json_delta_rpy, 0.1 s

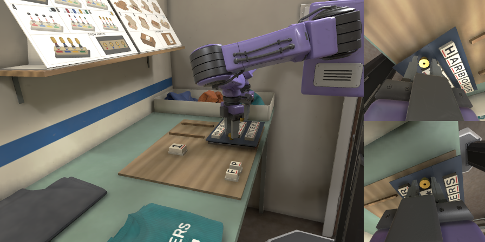R 374 -176 63, 0 0 -100, -99 15 0, 34. L 365 36 62, 0 0 -100, 74 -67 0, 35. Base. Camera 118 952 452, 43 -84 -33, -90 -44 -5

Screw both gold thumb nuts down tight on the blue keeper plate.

{"right": {"position": {"x": 0.1, "y": -0.2, "z": -0.3}, "grip": 0.16}, "left": {"grip": 0.16}}
